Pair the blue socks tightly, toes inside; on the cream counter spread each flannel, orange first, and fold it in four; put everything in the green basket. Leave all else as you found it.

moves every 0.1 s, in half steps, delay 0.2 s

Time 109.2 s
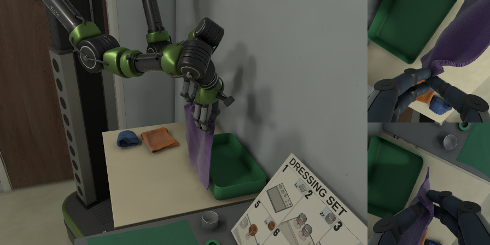C531 R521620445500600500433500426000t500495646i512505647m488505647e437577479 L510620488500600500432500426000t500508645i512494646m488495646e477604564

hold
hold
hold
hold
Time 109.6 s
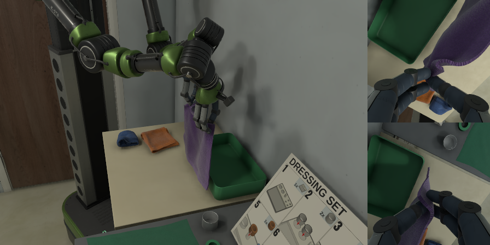C531 R521620445500600500433500426000t500495646i512505647m488505647e437577479 L510620488500600500432500426000t500508645i512494646m488495646e477604564

hold
hold
hold
hold
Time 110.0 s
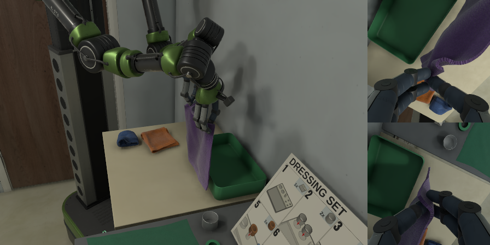C531 R521620445500600500433500426000t500495646i512505647m488505647e437577479 L510620488500600500432500426000t500508645i512494646m488495646e477604564

hold
hold
hold
hold
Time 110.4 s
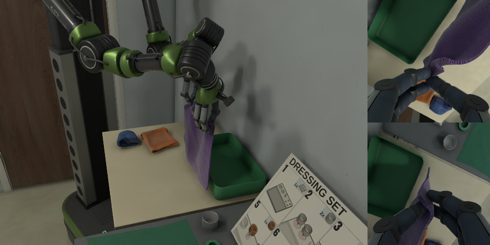C531 R521620445500600500433500426000t500495646i512505647m488505647e437577479 L510620488500600500432500426000t500508645i512494646m488495646e477604564

hold
hold
hold
R494532501 L494532501500506500500
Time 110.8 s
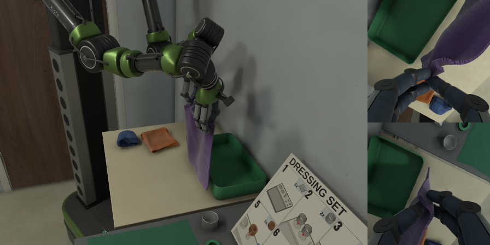C531 R521620445500600500433500426000t500495646i512505647m488505647e437577479 L510620488500600500432500426000t500508645i512494646m488495646e477604564

R487564498 L488564499500514500500
R462584491502500497500 L465584491502524501500
R439578483507500493500 L442578482500534500500
R414572473510500490500 L416572474500546500500
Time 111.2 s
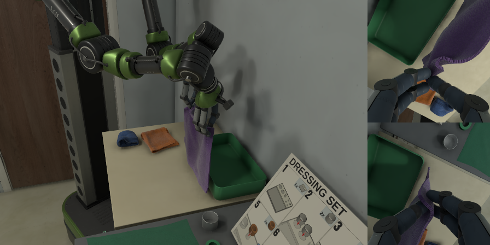C531 R520627445500600500433500426000t500495646i512505647m488505647e435579479 L509627488500600500429500430000t500508645i512494646m488495646e476605566

R400570466512500489500 L400568473500554500500
R394570464513500487500 L394570471500560500500
R394574464513500487500 L393574473500564500500
R397578466513500487500 L397578473500562500500
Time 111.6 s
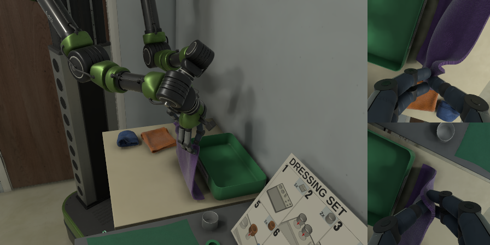C531 R506640440506600506433508426000t500495646i512505647m488505647e422588479 L496640483500600501413500451000t500508645i512494646m488495646e471605566

R402582467513500487500 L400580476499560502500
R406584467513500487500 L406582475499556502500
R409586470515500486500 L409586477499554502500
R417586472513498487500 L414586480499552502500
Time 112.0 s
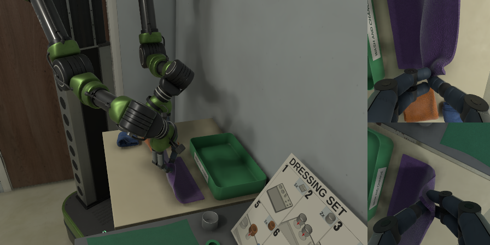C531 R489654434513598515434520428000t500495646i512505647m488505647e411594477 L478654478500600501401500486000t500508644i512494646m488495646e467605562

R423584474511498488500 L420582482499552502500
R436578476504498491500 L428576485497552501500
R445574477501500491500 L436572488498552499500
R455564481497500493500 L445566492500546500500
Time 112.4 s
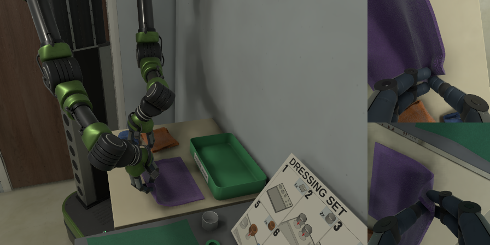C531 R475669429521595522436531429000t500495646i512505647m488505647e406592471 L463669474500600501402500518000t500507644i512494646m488495646e464602554

R462554484496500495500 L460558495500538500500
R473538489 L482548498
R483522493496500499500 L499538502499510502500
L507524505
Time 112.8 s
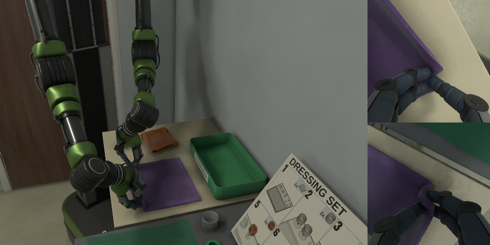C531 R467681425525594522438533429000t500495646i512505647m488505647e406587464 L454680472500600501410500544000t500507644i512494646m488495646e462598546

R494500501
R499496502497500501500
hold
hold
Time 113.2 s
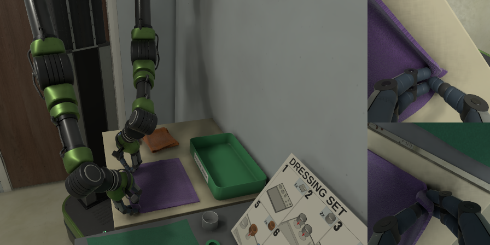C531 R465683424525595520438532429000t500495646i512505647m488505647e406586463 L454684472500600500411500546000t500507644i512494646m488495646e462597544

R501498503
Rt500525485 Lt500479488m500517491
Rt500516490i500488493m500489493 L500504507t500489493i500508495m500508495
Rt500498497i500504498m500504498 L497504508t500507499i500491499m500491499
Rt500486499i500515499m500512499 L495504511t500520501i500481500m500481500
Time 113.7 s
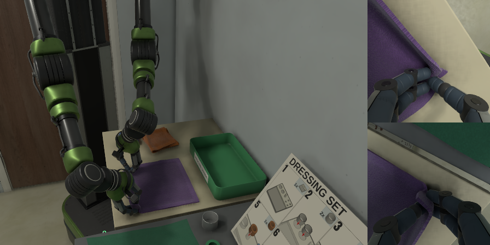C531 R465683424525595520438532428000t500495646i512505647m488505647e406587463 L454684472500600500411500546000t500507644i512494646m488495646e462597544

Rt500482501m500515500 L493504510t500523502i500477501m500477501
Rt500482502i500515501m500516501 L493500510t500523502i500478501m500477501
Rt500492501i500507501m500508501 L493502510t500517501i500482501m500481501
Rt500498500i500503500 L494502508t500513501i500486501m500484501
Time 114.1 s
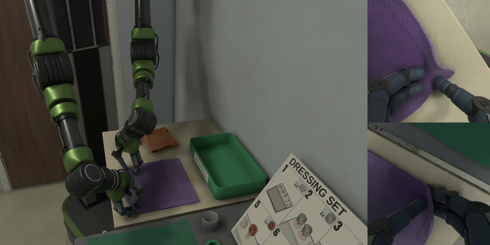C531 R465683424525595520438531428017t500482645i512517646m488516646e406587463 L453684472500600500411500546026t500523644i512479645m488480645e462597545

L494502508t500509501
Ri500499500 L495502507t500497500i500500501m500500501
Rt500501500 L495502507t500484497i500511499m500512499
L495502507t500474494i500519497m500520497
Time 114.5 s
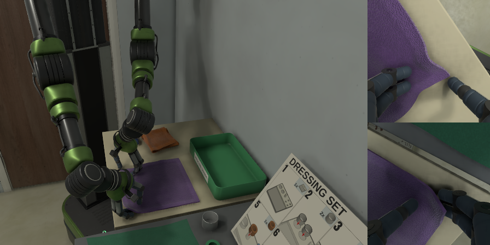C531 R465683424525595520438531428027t500477646i512521646m488521646e406587463 L452684473500600500411500546054t500537645i512466646m488466646e461598546

R498496503 L493502510t500497501i500504501m500504501
R487496498 L493492510t500497501i500503501m500503501
R477490491 L493478510t500494499i500506500m500506500
R469472481499500504500 L493456507t500491498i500506499m500506499
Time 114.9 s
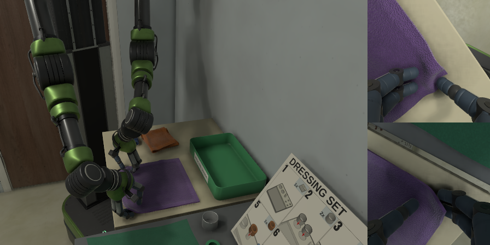C531 R465683424525595520438531428026t500478646i512521647m488520646e406587463 L451684474500600500411500546026t500521643i512478645m488478645e460598547

R468446476496500509500 L491432503t500495499i500505499m500504499
R472416474493500517500 L489412502500500500500t500513503i500491502m500490502
R480400476491502520500 L489406505
R490420486 L492430504
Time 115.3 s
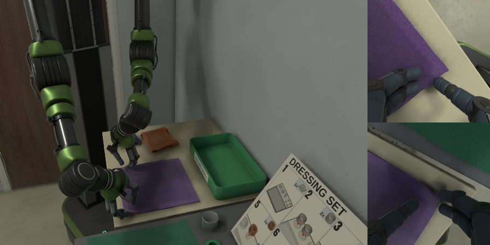C531 R460678420522596519437529428026t500478646i512521647m488521647e401592468 L449676474500600500411500546016t500515643i512482645m488482645e460601551

R496456495
Lt500502500i500498500
hold
R502498501 L499498502
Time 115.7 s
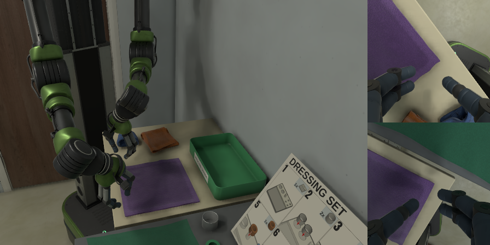C531 R458666417515598515434521428026t500478646i512521647m488521647e400594471 L448666475500600500411500546039t500528645i512473647m488472647e459601552

hold
R499496504499500502500 L499498504
R499498504
L499498504
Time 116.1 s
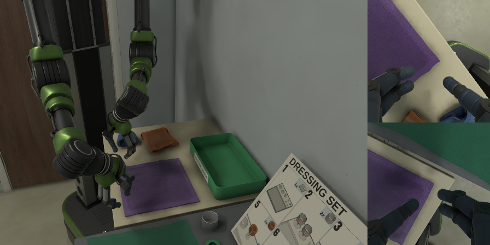C531 R458666417515598516434521428026t500478646i512521647m488521647e400594471 L448666474500600500411500546040t500529645i512472647m488472647e459601552

hold
hold
hold
R539504529495520507500t500496500i500504500m500504500 L536508508500470500500t500501500i500499500m500499500
R575512556491538513500t500492500i500508500m500508500 L571518510500442500500
